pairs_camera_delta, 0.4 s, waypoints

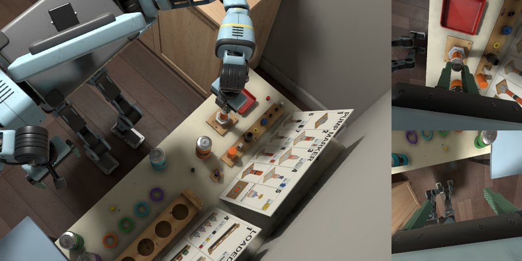R -371 104 1065, -3 35 94, -67 69 -28, 110. L 100 -79 1317, -3 35 94, 72 66 -22, 22. Base. Camera 1328, 3 -35 -94

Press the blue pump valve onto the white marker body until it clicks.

L: position x=+10 y=-2 z=-6 rotation rx=+0.0 ry=+0.0 rz=+0.0 | base forward=+0 left=+0 turn_left=+0.0
